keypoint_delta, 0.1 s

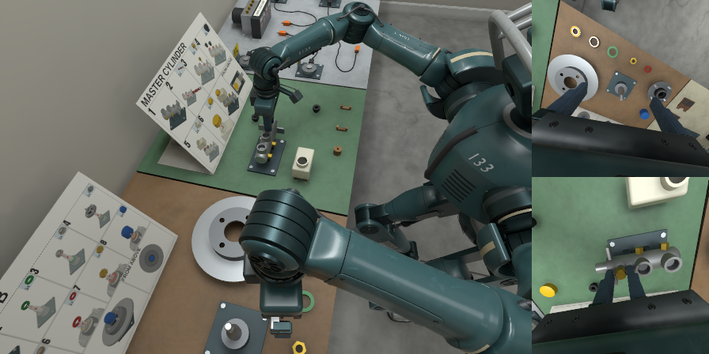R -31 692 651, 0 100 0, -22 0 -98, 23. L -4 483 123, 0 100 0, -2 0 -100, 110. Base. Camera 1593, -5 83 55, 100 6 0

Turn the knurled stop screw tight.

R500500500492500501508500499 L500500500 B500500500
